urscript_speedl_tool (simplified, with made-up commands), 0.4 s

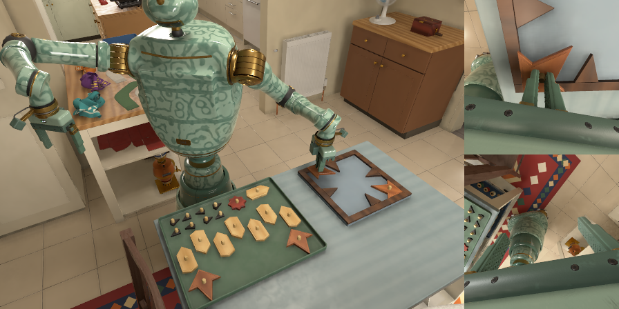R -537 549 739, 0 100 0, -97 0 26, 110. L 300 804 888, 1 100 0, 17 0 -98, 11. Base. Camera 1670, -3 63 77, 100 5 0

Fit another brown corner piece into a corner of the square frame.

right: speedl(in_tool([0.000, 0.000, 0.000, 0.00, 0.00, 0.00]), a=5)
right: rq_move(0)
left: speedl(in_tool([-0.001, -0.002, 0.038, 0.00, 0.00, 0.00]), a=5)
left: rq_move(255)
set_base([0.000, 0.000, 0.000])
